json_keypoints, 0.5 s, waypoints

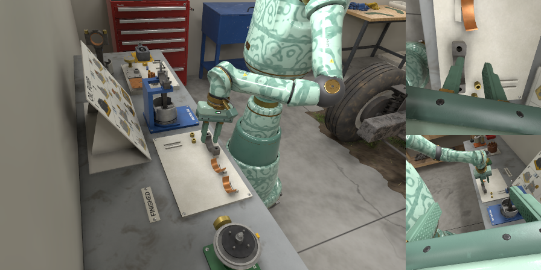R 365 -49 450, -17 90 -40, 98 21 6, 110. L 338 416 69, 12 17 -98, 98 11 14, 31. Base. Camera 460 1061 612, -12 -77 -63, -99 9 8
{"right": {"points": [385.3, -157.0, 497.6, 301.2, -62.4, 446.5, 428.0, -35.0, 453.9]}, "left": {"points": [323.8, 395.4, 186.7, 363.1, 418.5, 72.9, 313.5, 412.8, 65.7]}, "base": [0.0, 0.0, 0.000]}

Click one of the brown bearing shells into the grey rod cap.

{"right": {"points": [385.4, -156.9, 497.6, 301.3, -62.4, 446.4, 428.2, -34.9, 453.8]}, "left": {"points": [321.4, 463.8, 183.9, 347.1, 477.3, 64.8, 300.9, 456.8, 63.2]}, "base": [0.0, -0.1, 0.000]}
